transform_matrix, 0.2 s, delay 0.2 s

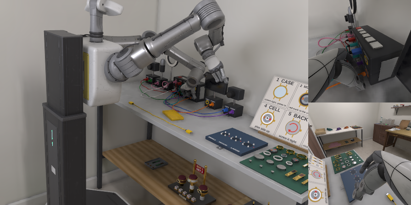R 546 -401 255, 41 -41 -81, -71 -70 -1, 16, tips 16 28 122, 18 74 123, 7 47 80, -11 43 72. L 730 0 29, 45 1 -89, 2 -100 0, 0, tips 18 -41 122, 19 -61 123, 7 -49 67, -11 -46 60. Base. Camera -717 -1392 655, 60 73 -32, 78 -62 6
right matrix: 0.568 -0.714 0.410 0.546 -0.584 -0.700 -0.410 -0.401 0.580 -0.007 -0.815 0.255; gripper: 0.016; thumb: 0.016 0.028 0.122; index: 0.018 0.074 0.123; middle: 0.007 0.047 0.080; ring: -0.011 0.043 0.072
left matrix: 0.891 0.021 0.454 0.730 0.018 -1.000 0.012 0.000 0.454 -0.002 -0.891 0.029; gripper: 0.000; thumb: 0.018 -0.041 0.122; index: 0.019 -0.061 0.123; middle: 0.007 -0.049 0.067; ring: -0.011 -0.046 0.060
base: 0.000 0.000 0.000

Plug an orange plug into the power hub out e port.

right matrix: 0.568 -0.714 0.410 0.547 -0.584 -0.700 -0.410 -0.401 0.579 -0.006 -0.815 0.255; index: 0.017 0.073 0.123
left matrix: 0.893 0.012 0.449 0.739 0.012 -1.000 0.003 0.002 0.449 0.002 -0.893 0.029; thumb: 0.023 -0.077 0.100; index: 0.027 -0.028 0.097
